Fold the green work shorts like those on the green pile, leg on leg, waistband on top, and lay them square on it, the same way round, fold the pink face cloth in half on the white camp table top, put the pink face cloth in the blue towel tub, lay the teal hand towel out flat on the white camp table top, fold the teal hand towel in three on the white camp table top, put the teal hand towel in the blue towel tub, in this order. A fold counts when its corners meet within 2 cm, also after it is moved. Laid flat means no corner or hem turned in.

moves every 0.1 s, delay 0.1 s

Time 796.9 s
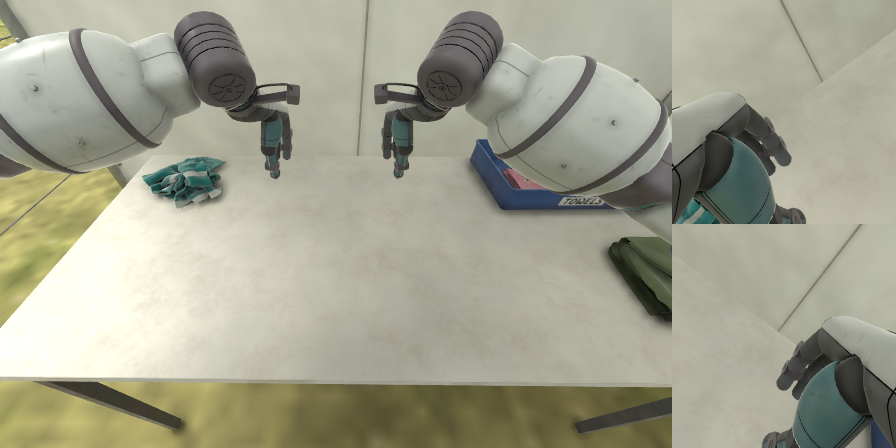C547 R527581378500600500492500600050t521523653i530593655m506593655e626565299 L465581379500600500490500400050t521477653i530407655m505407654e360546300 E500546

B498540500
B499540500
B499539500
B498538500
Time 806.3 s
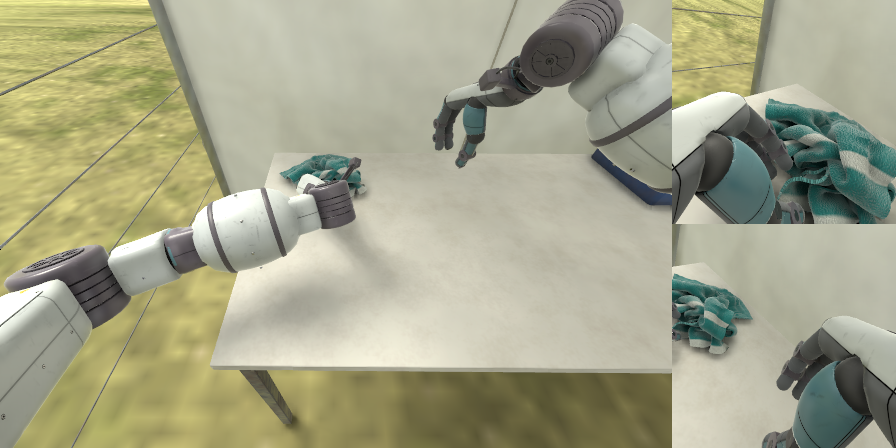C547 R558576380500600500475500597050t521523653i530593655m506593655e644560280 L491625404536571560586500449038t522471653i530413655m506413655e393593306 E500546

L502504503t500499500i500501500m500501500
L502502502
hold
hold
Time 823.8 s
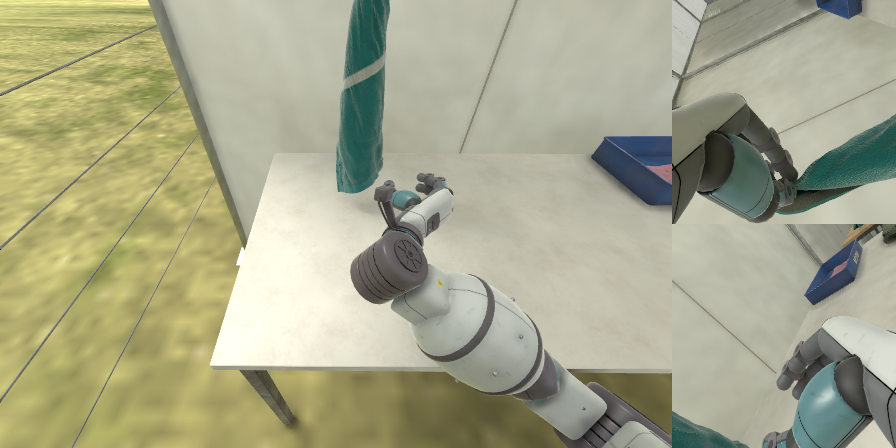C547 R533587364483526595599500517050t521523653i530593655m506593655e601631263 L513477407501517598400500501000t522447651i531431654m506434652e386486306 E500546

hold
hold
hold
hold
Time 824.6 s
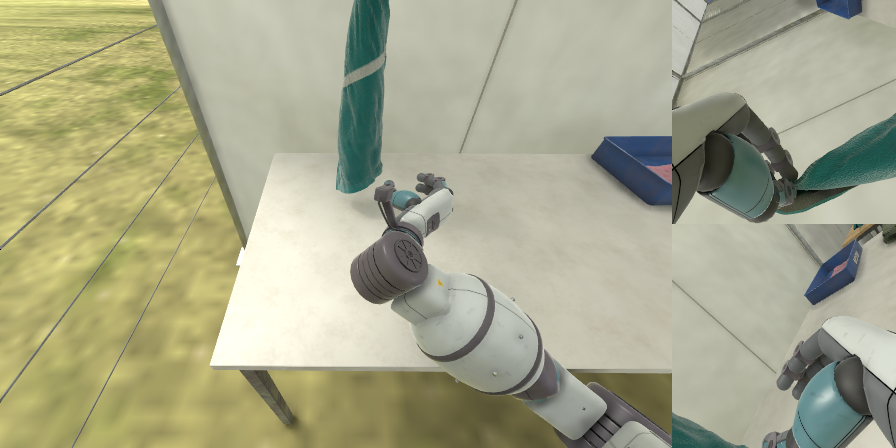C547 R533587364483526595599500517050t521523653i530593655m506593655e601631263 L513477407501517598400500501000t522447651i531431654m506434652e386486306 E500546

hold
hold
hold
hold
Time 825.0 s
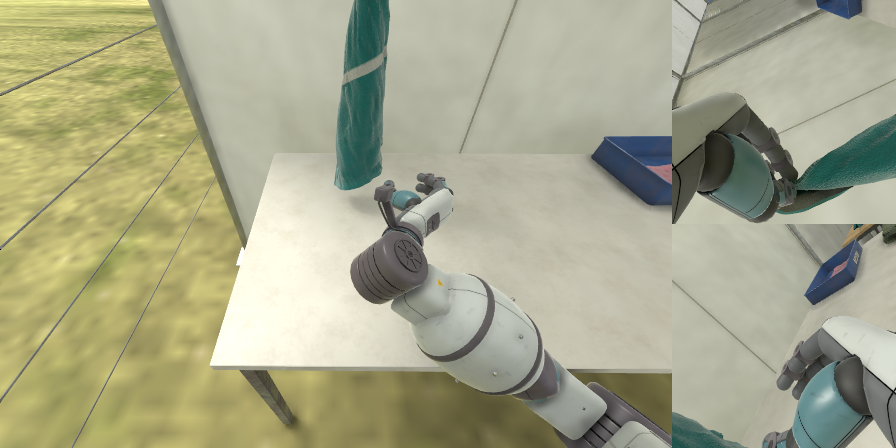C547 R533587364483526595599500517050t521523653i530593655m506593655e601631263 L513477407501517598400500501000t522447651i531431654m506434652e386486306 E500546

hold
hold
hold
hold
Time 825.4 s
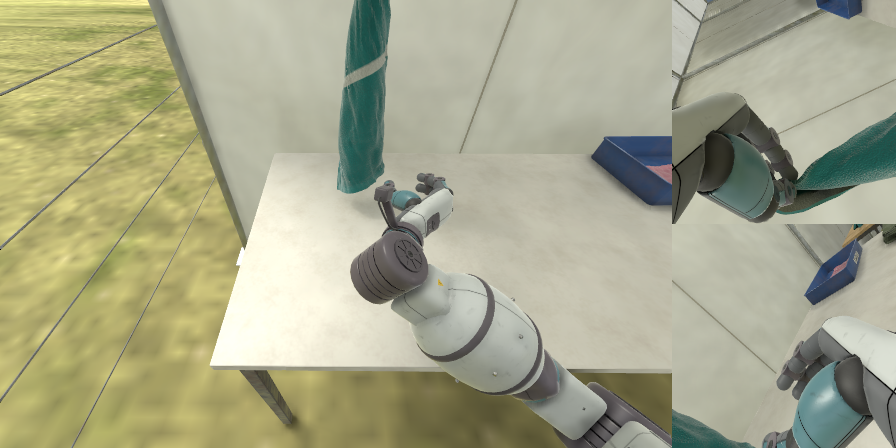C547 R533587364483526595599500517050t521523653i530593655m506593655e601631263 L513477407501517598400500501000t522447651i531431654m506434652e386486306 E500546

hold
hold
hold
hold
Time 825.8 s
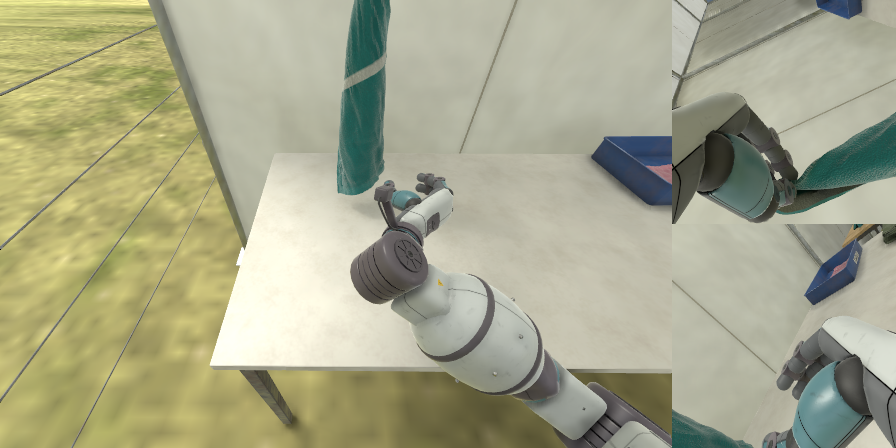C547 R533587364483526595599500517050t521523653i530593655m506593655e601631263 L513477407501517598400500501000t522447651i531431654m506434652e386486306 E500546

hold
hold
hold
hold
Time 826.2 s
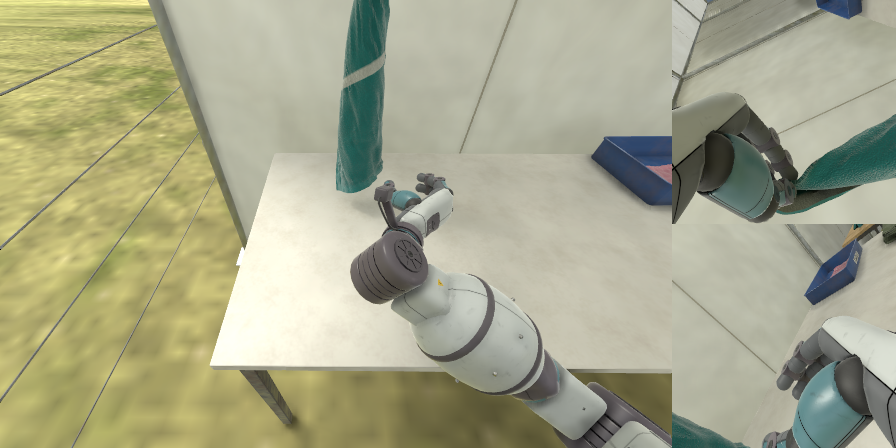C547 R533587364483526595599500517050t521523653i530593655m506593655e601631263 L513477407501517598400500501000t522447651i531431654m506434652e386486306 E500546

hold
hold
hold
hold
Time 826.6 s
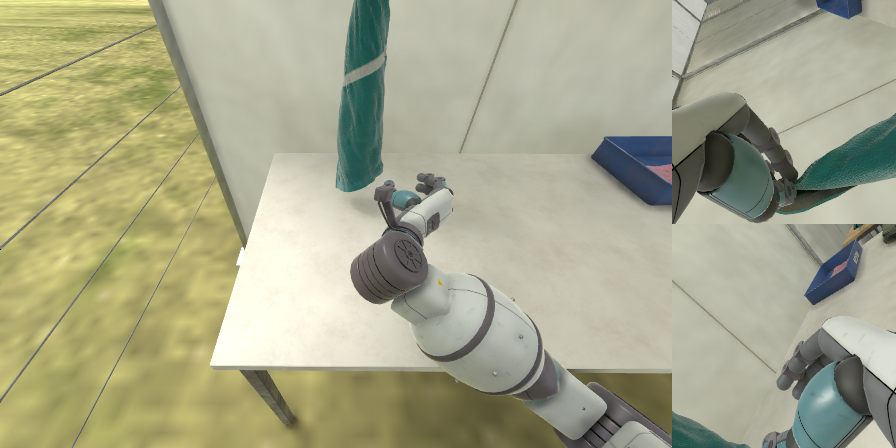C547 R533587364483526595599500517050t521523653i530593655m506593655e601631263 L513477407501517598400500501000t522447651i531431654m506434652e386486306 E500546

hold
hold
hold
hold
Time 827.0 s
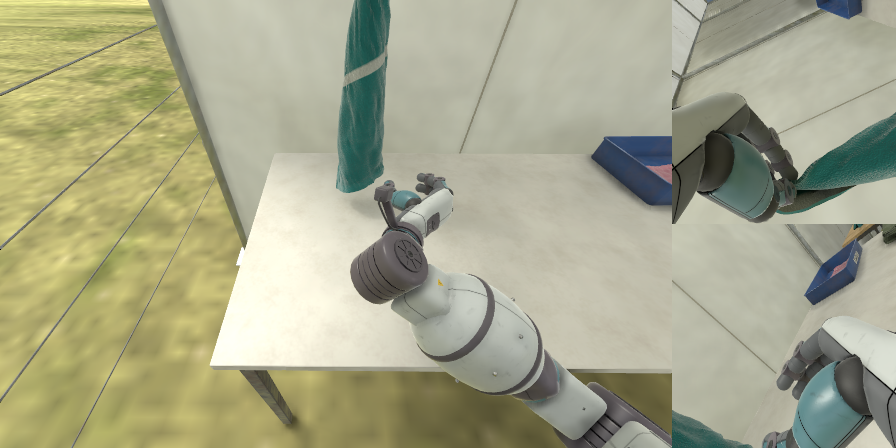C547 R533587364483526595599500517050t521523653i530593655m506593655e601631263 L513477407501517598400500501000t522447651i531431654m506434652e386486306 E500546

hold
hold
E499495
E497476
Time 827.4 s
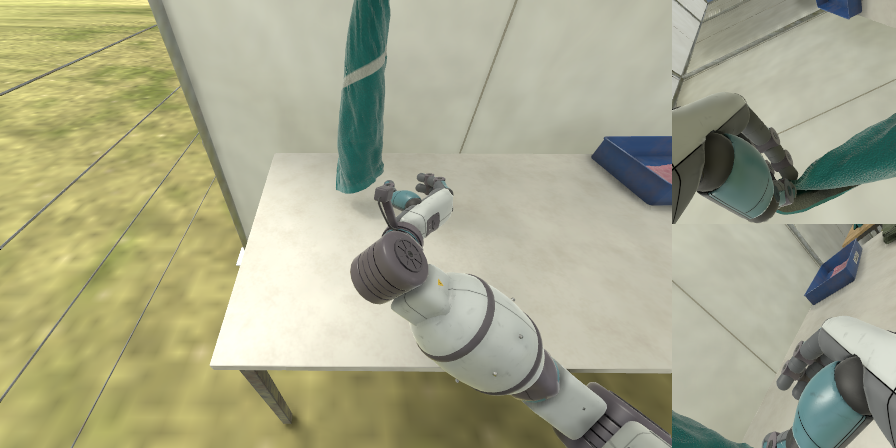C547 R533587364483526595599500517050t521523653i530593655m506593655e601631263 L513477407501517598400500501000t522447651i531431654m506434652e386486306 E500546

E493449
E490428
E489426
E492447
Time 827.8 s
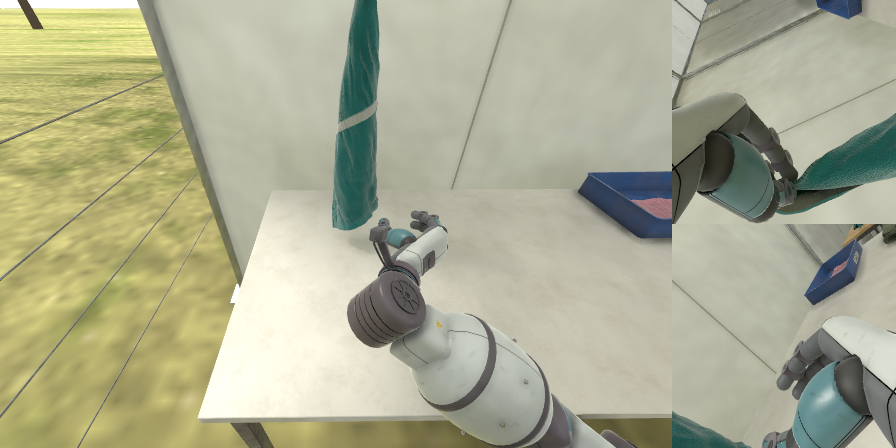C535 R529591363481526595598500520050t521523653i530593655m506593655e600635264 L508481405498517598400500498000t522447651i531431654m506434652e384490301 E498534

hold
hold
hold
hold
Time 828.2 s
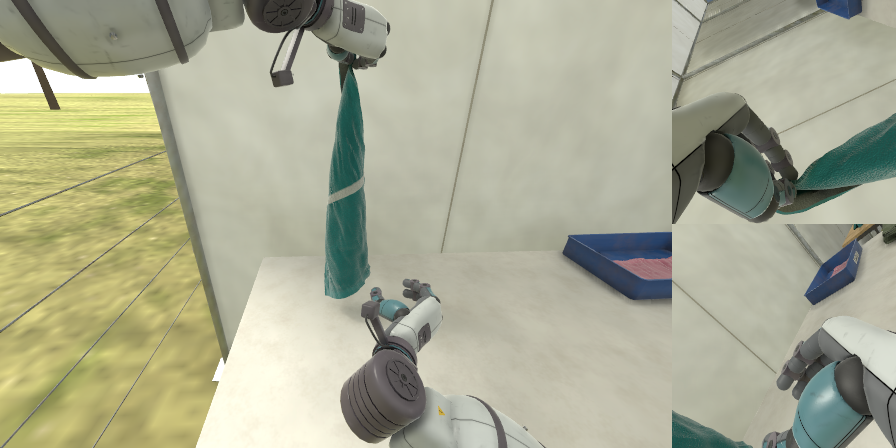C527 R526595363479526594598500522050t521523653i530593655m506593655e600638266 L504485404496517598400500495000t522447651i531431654m506434652e382493297 E497526

hold
hold
hold
hold
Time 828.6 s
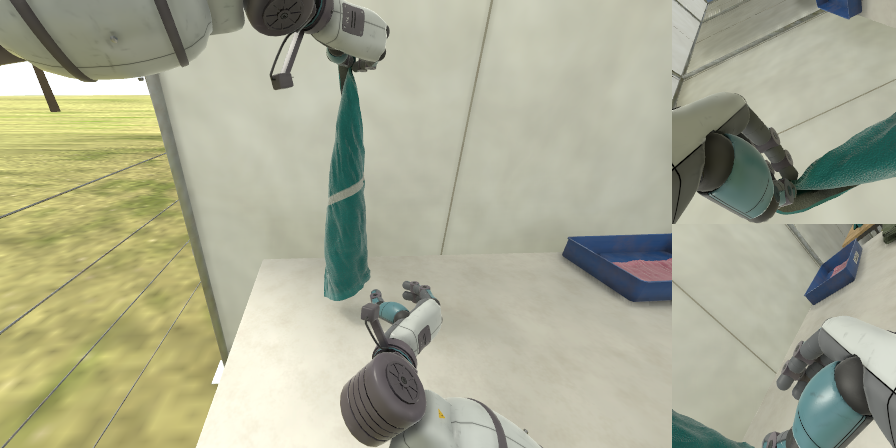C527 R526595363479526594598500522050t521523653i530593655m506593655e600638266 L504485404496517598400500495000t522447651i531431654m506434652e382493297 E497526

hold
hold
hold
Re508489510
Re517478520
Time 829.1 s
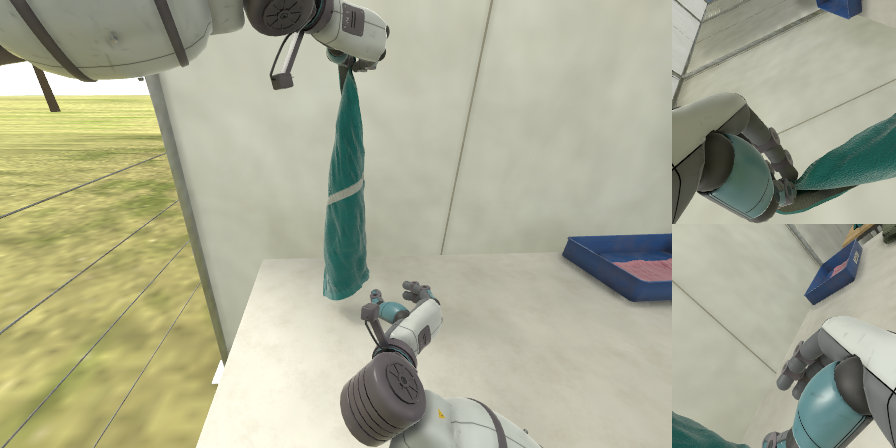C527 R526595363479526594598500522050t521523653i530593655m506593655e600638266 L504485404496517598400500495000t522447651i531431654m506434652e382494297 E497526

Re524469526
R500500500e529459533
Re523463528
R500500501499500500500e516470521
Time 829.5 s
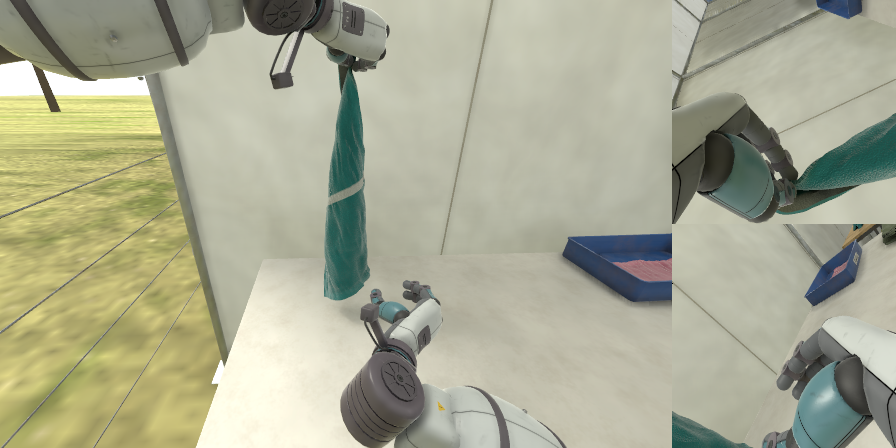C527 R526594363479525595598500522050t521523653i530593655m506593655e608628274 L504484404495517598400500495000t522447651i531431654m506434652e382493297 E497526

R499500500e519463526
Re517464523
Re512470519
Re511470519
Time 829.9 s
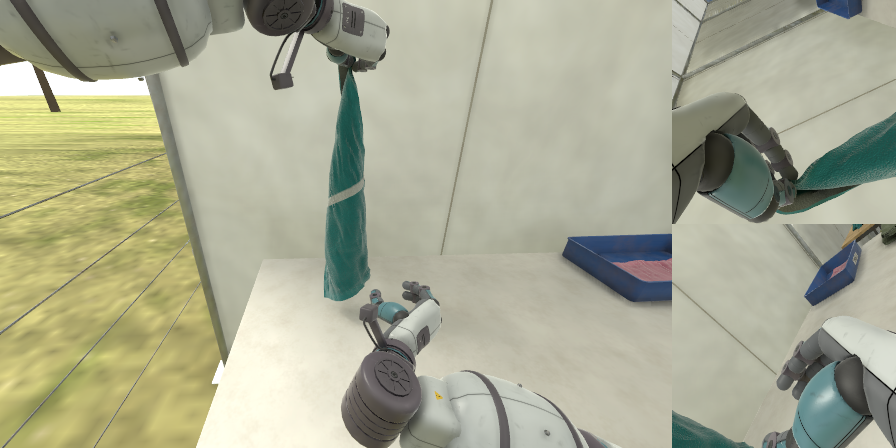C527 R525595363479525595598500522050t521523653i530593655m506593655e614616283 L504485404495518598400500495000t522447651i531431654m506434652e382494297 E497526

Re510470518
Re508471516
Re506475513
R500500500
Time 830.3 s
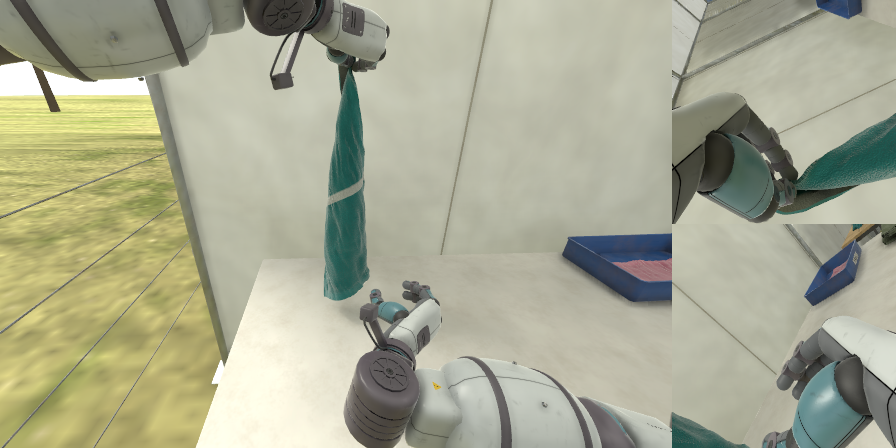C527 R526595363479525595598500522050t521523653i530593655m506593655e618603290 L504485404495517598400500495000t522447651i531431654m506434652e382493297 E497526

hold
Re501497502
hold
hold
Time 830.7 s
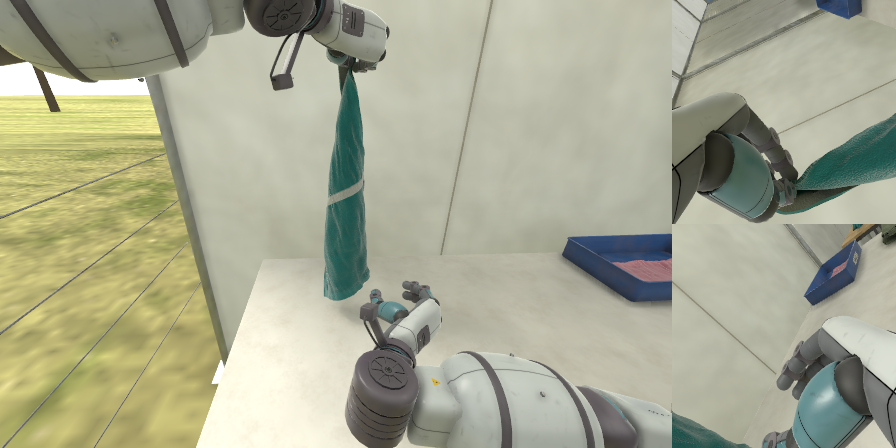C527 R526595363479526594598500522050t521523653i530593655m506593655e619600292 L504485404496517598400500495000t522447651i531431654m506434652e382494297 E497526

hold
hold
hold
hold
R503499500500497500500e507501493 L500499498500503500500
